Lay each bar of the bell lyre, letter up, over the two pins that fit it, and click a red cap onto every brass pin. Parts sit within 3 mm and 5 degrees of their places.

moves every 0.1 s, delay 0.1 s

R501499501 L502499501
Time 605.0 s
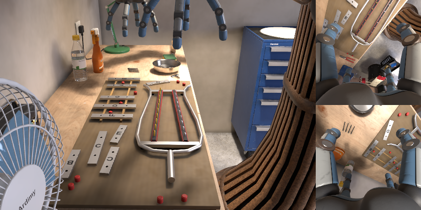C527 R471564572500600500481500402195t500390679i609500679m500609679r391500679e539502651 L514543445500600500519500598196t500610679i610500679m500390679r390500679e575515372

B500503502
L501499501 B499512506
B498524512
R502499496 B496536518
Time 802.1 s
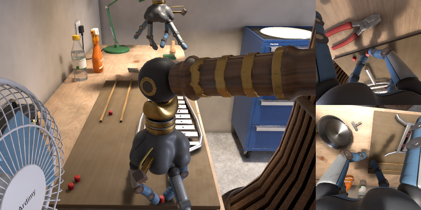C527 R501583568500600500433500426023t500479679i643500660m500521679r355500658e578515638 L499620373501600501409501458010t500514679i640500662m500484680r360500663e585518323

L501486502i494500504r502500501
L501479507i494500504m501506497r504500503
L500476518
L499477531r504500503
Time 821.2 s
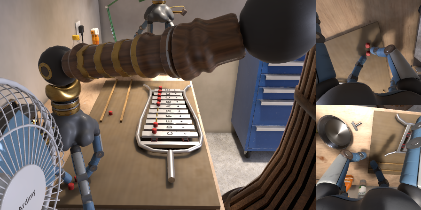C527 R501583568500600500433500426023t500479679i643500660m500521679r355500658e578515639 L447620391500600500409500459024t500521679i646500657m501478679r354500658e540521352

hold
hold
Lt500497500m499503500
Lt500495500m499505500
Lt500495500
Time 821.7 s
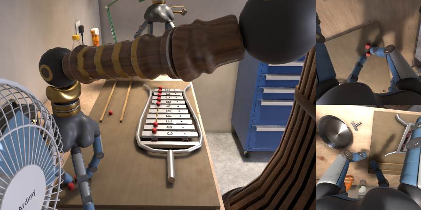C527 R501583568500600500433500426023t500479679i643500660m500521679r355500658e578515638 L447620391500600500409500459020t500519679i646500657m500480679r354500658e540521352

Lt500495500m500506500
Lt500495500m500506500
Lt500495500m500506500
Lt500498499m500504498
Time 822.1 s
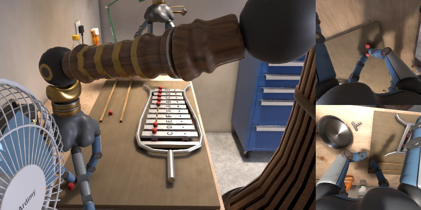C527 R501583568500600500433500426023t500479679i643500660m500521679r355500658e578515638 L447620391500600500409500459011t500514680i646500657m500483681r354500658e540521352

Lt500497497i496500504m500507495r503500503
Li493500506r505500505
Lt500495498i492500506m499508497r506500505
L501498500i495500504
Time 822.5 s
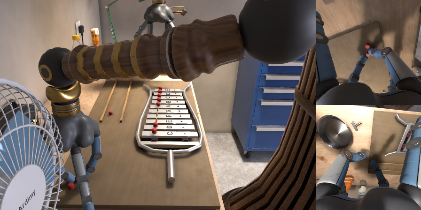C527 R501583568500600500433500426023t500479679i643500660m500521679r355500658e578515638 L447620391500600500409500459010t500514679i639500663m500484679r360500663e540521352

L501493499i494500505r502500501
L502488501
L506481505e497490496
L511477512i501500499m500507496r496500497
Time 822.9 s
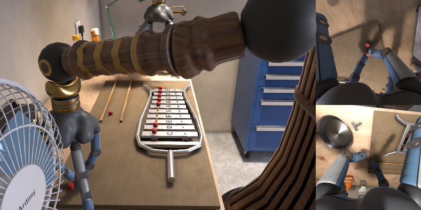C527 R501583568500600500433500426023t500479679i643500660m500521679r355500658e578515639 L447616392499600500409499458010t500514680i634500668m500484680r367500668e540518350

L519477522
L527481532
L532485538i499500501
L534489541
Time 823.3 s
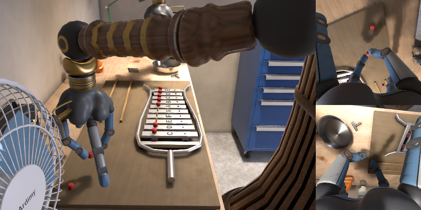C527 R501583568500600500433500426023t500479679i643500660m500521679r355500658e578515639 L458607405499600500409499458010t500514680i636500666m500485680r365500667e544517346

L535492542e499504503
L536494542i502500498m501507497e497504505
L535496542
L535498542i502500499
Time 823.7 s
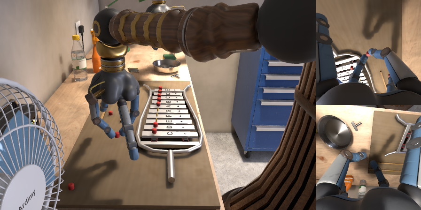C527 R501583568500600500433500426023t500479679i643500660m500521679r355500658e578515638 L473605423499600499409499458010t500514680i636500666m501484680r365500667e544520347

L535498542i497500502
L535499542
L533501539i498500501m499507496
L529503534i498500501
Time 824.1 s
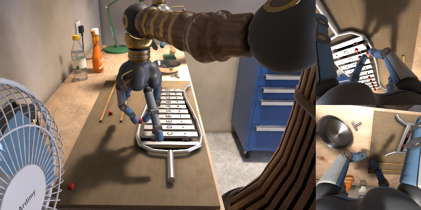C527 R501583568500600500433500426023t500479679i643500660m500521679r355500658e578515638 L488604441499600499409499458010t500514680i633500668m501484680r365500667e543525352

L524504528
L519504521
L513504514
L509505508
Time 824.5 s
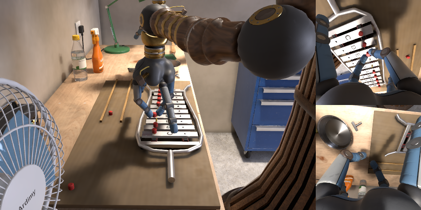C527 R501583569500600500433500426023t500479679i643500660m500521679r355500658e578515638 L496606451499600500409499458010t500514680i632500668m501484680r365500667e542529357

L504503503
hold
L501499499
hold
hold
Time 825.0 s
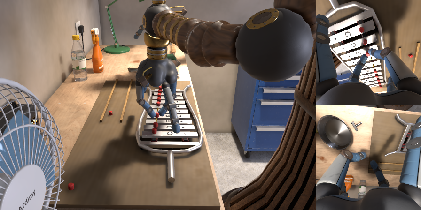C527 R501583568500600500433500426023t500479679i643500660m500521679r355500658e578515638 L497607452499600500409499459010t500514680i632500668m501484680r365500667e542530357

L500500499500501499500
hold
L500502499
L500504499
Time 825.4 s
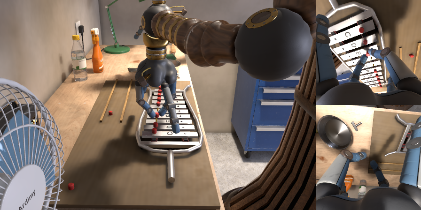C527 R501583568500600500433500426023t500479679i643500660m500521679r355500658e578515638 L497608452500600500409500459010t500514680i632500668m501484680r365500667e541530358

L501504499
L501504499
L501505499
L501504499
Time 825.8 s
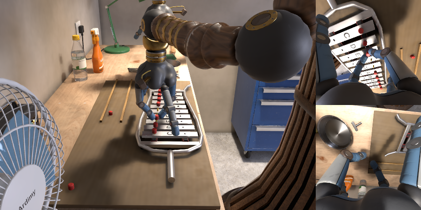C527 R501583568500600500433500426023t500479679i643500660m500521679r355500658e578515638 L497610452500600500409500459010t500514680i632500668m500484680r365500667e542531358

L501502499
hold
hold
hold
Lt500497499m500503499r499500499
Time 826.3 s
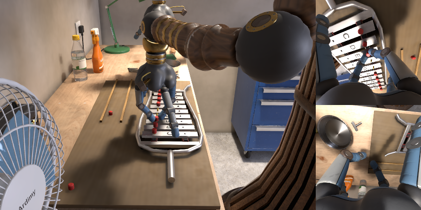C527 R501583568500600500433500426023t500479679i643500660m500521679r355500658e578515638 L497611452500600500409500459010t500514680i632500668m500484680r365500667e542531358

Lt500499500m500501500r499500500
Lt500501500m500499500r499500500
Lt500502499m500499499
Lt500503499m500498499
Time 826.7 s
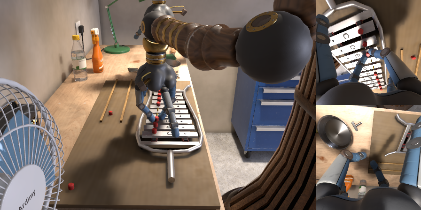C527 R501583568500600500433500426023t500479679i643500660m500521679r355500658e578515638 L497611452500600500409500459013t500515680i632500668m500483681r364500666e542531358

Lt500503500m500497500
Lt500506500i506500496m500495500r495500496
Li510500493r493500495
Li511500492m500498499r490500492
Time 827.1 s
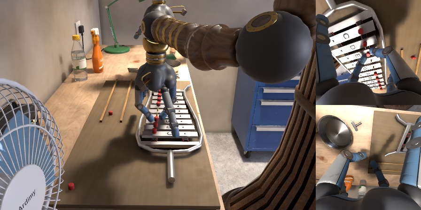C527 R501583568500600500433500426023t500479679i643500660m500521679r355500658e578515638 L497611452500600500409500459021t500520679i635500666m500479680r364500666e542531358

Li507500494m500500499r494500495
L501497499i504500496r495500495
L501492499t500499500i503500497r497500497
L498487496
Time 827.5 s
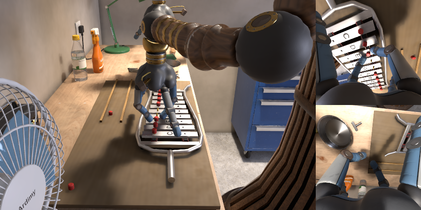C527 R501583568500600500433500426023t500479679i643500660m500521679r355500658e578515638 L497610452500600500409500459024t500522679i641500662m500479679r357500660e542530358

L493484489i505500496
L486485479i505500496
L480488470i503500497e502484485
L474492463
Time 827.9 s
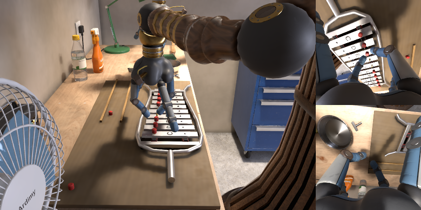C527 R501583569500600500433500426023t500479679i643500660m500521679r355500658e578515638 L492604446500600500409500459023t500521679i645500658m500479679r355500658e542525353

L471494460i502500498
L470496459
L469497458500499501500
L470499458
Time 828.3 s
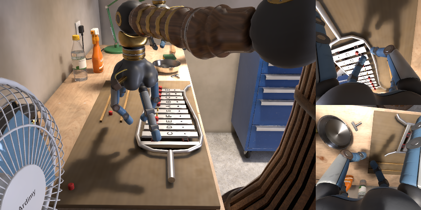C527 R501583568500600500433500426023t500479679i643500660m500521679r355500658e578515638 L479602429501600500409501459023t500521679i644500659m500479679r355500658e544520347

L470500459
L470500459
L470501459e497490497
L470502459500500501500e495491499
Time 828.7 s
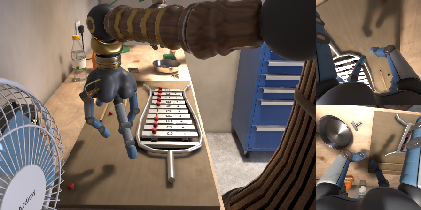C527 R501583568500600500433500426023t500479679i643500660m500521679r355500658e578515638 L465602411501600500409501459023t500521679i644500659m500479679r355500658e545516344

L470503460e493493502
L472505463
L476506466
L480507472
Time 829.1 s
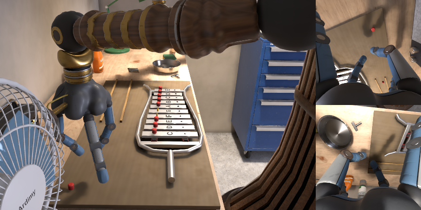C527 R501583568500600500433500426023t500479679i643500660m500521679r355500658e578515639 L451604394501600501409501459023t500521679i644500659m500479679r355500658e542514345

L485508479
L490509486
L495508492
L498506497
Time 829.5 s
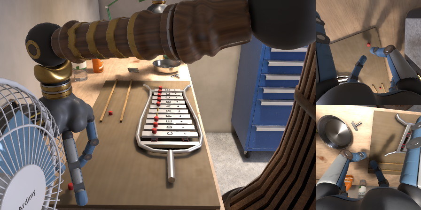C527 R501583568500600500433500426023t500479679i643500660m500521679r355500658e578515639 L445608385500600501409501459023t500521679i644500659m500479679r355500658e540515348

hold
hold
hold
hold
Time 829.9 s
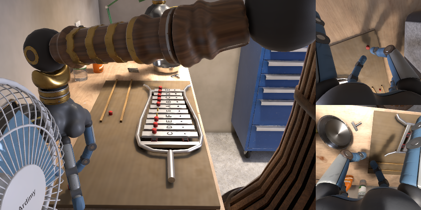C527 R501583568500600500433500426023t500479679i643500660m500521679r355500658e578515639 L444609385500600500409500459023t500521679i644500659m500479679r355500658e540515348

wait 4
L502502500
L502506499
L502511498
L502514499
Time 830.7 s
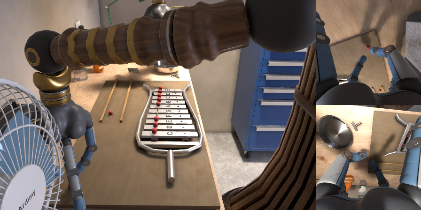C527 R501583568500600500433500426023t500479679i643500660m500521679r355500658e578515639 L445612385500600500409500459023t500521679i644500659m500479679r355500658e540516349

L501515499
L501514499e495504508
L501511500
L501507500
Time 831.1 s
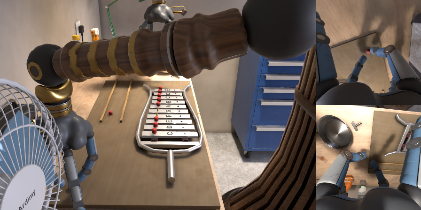C527 R501583568500600500433500426023t500479679i643500660m500521679r355500658e578515638 L445618384500600500409500459023t500521679i644500659m500479679r355500658e540519351

L502505500
L501502500
L501500500
hold
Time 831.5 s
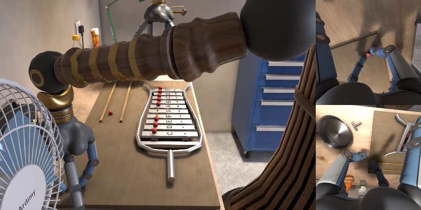C527 R501583568500600500433500426023t500479679i643500660m500521679r355500658e578515638 L445620384500600500409500459023t500521679i644500659m500479679r355500658e540519351

hold
Lt500494500i502500498m500505500
hold
Lt500494499m500505500
Lt500494500i502500498m500505500
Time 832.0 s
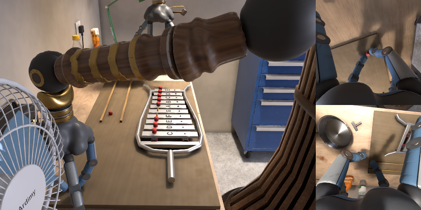C527 R501583568500600500433500426023t500479679i643500660m500521679r355500658e578515638 L445620384500600500409500459013t500515679i644500660m500483679r355500658e540519351

Lt500498500m500503500
Lt500497498i501500499m500505497r502500502
Li499500501r506500505
Lt500495498i498500502m500507497r508500506
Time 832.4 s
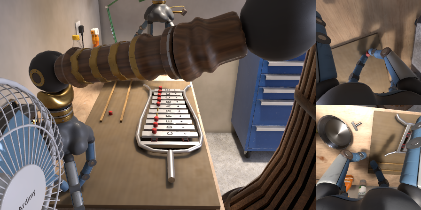C527 R501583568500600500433500426023t500479679i643500660m500521679r355500658e578515638 L445620384500600500409500459011t500514679i642500661m500484679r357500660e540519351

L501496500t500495498i497500502r507500506
L502491500i497500502r507500505
L503486502
L506481507i495500504r503500502
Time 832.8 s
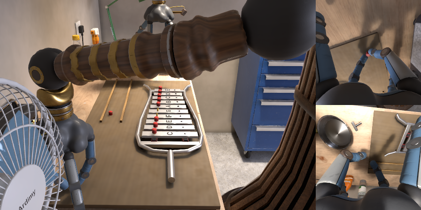C527 R501583568500600500433500426023t500479679i643500660m500521679r355500658e578515638 L445617385500600500409500459010t500514680i638500664m500484680r366500667e540518350

L511479515i494500504r502500501
L518480525
L524483534e502497496
L527487539e501499498
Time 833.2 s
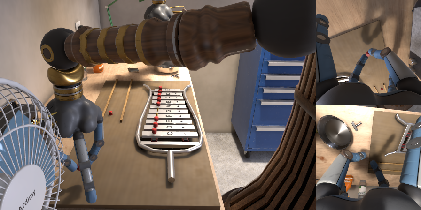C527 R501583568500600500433500426023t500479679i643500660m500521679r355500658e578515638 L452609395499600500409499459010t500514680i632500668m500484680r368500668e543516346

L528490541e500502501
L529492542e499504503
L529493542
L529495542
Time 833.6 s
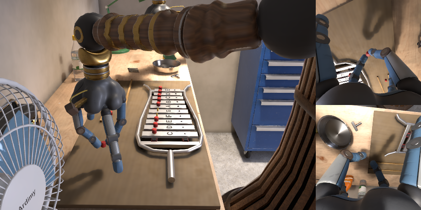C527 R501583568500600500433500426023t500479679i643500660m500521679r355500658e578515638 L465605413499600500409499459010t500514680i632500668m500484680r368500668e544518346

L529496542
L529497542
L529498542
L529499541
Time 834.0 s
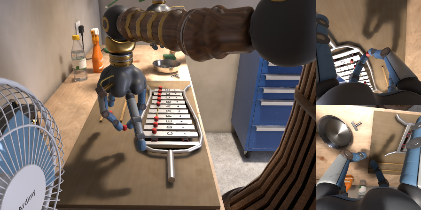C527 R501583568500600500433500426023t500479679i643500660m500521679r355500658e578515638 L477604431499600500409499459010t500514680i632500668m500484680r368500668e543522350

L529500541e490508516
L529500541
L527501539
L524502535
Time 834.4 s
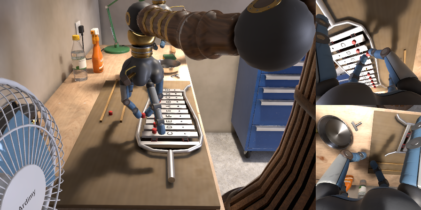C527 R501583568500600500433500426023t500479679i643500660m500521679r355500658e578515638 L489604449499600500409499459010t500514680i632500668m500484680r368500668e539526357

L521502529
L517503522
L513504516
L508504511
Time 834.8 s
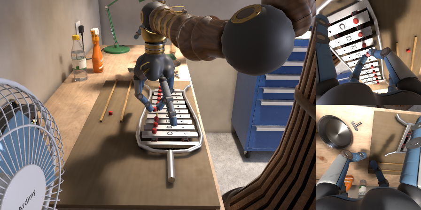C527 R501583569500600500433500426023t500479679i643500660m500521679r355500658e578515638 L497606460500600500409500459010t500514680i632500668m500484680r368500668e537530363

L505503505
L502502501
L501500499
hold
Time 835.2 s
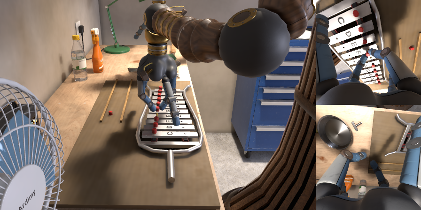C527 R501583569500600500433500426023t500479679i643500660m500521679r355500658e578515638 L498607461500600500409500459010t500514680i632500668m500484680r368500668e537531364

L501499499
hold
hold
hold
L501500498
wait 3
L500500499
L499502498
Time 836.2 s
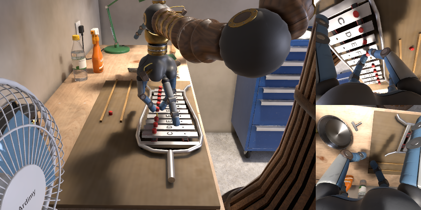C527 R501583569500600500433500426023t500479679i643500660m500521679r355500658e578515638 L498607461500600500409500459010t500514680i632500668m500484680r368500668e537531364

L500503498
L501504499
L502504499
L502504499i499500501m499507496
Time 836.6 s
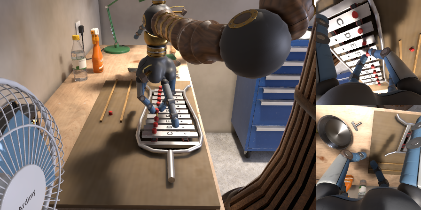C527 R501583569500600500433500426023t500479679i643500660m500521679r355500658e578515638 L497609461500600500409500459010t500514680i632500668m500484680r368500668e537531364

L501504499
L501504499
L501503499
hold
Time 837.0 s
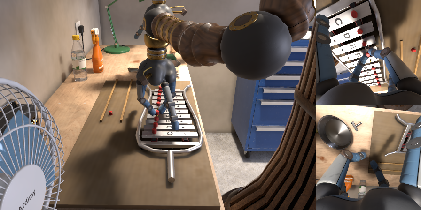C527 R501583569500600500433500426023t500479679i643500660m500521679r355500658e578515638 L497611461500600500409500459010t500514680i631500669m500484679r368500668e537532364

hold
hold
Lt500498499m500504498
Lt500499500m500501500
Lt500501500m500499500
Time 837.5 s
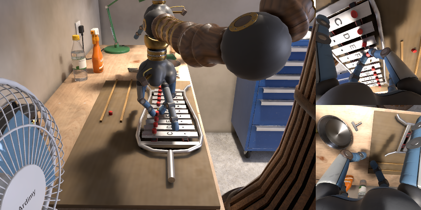C527 R501583569500600500433500426023t500479679i643500660m500521679r355500658e578515638 L497611461500600500409500459011t500514680i631500669m500484680r368500668e537532364

Lt500502500m500498500
Lt500502499m500498499
Lt500503500m500497500
Lt500506500i506500496m500496500r494500496
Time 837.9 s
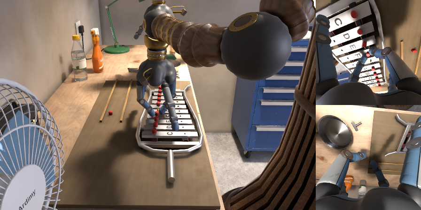C527 R501583569500600500433500426023t500479679i643500660m500521679r355500658e578515638 L497611461500600500409500459015t500516679i631500669m500482679r368500668e537532364

Lt500505500i510500493m500497500r490500493
Li511500492r490500492
Li508500493r492500494
L501496499r495500496
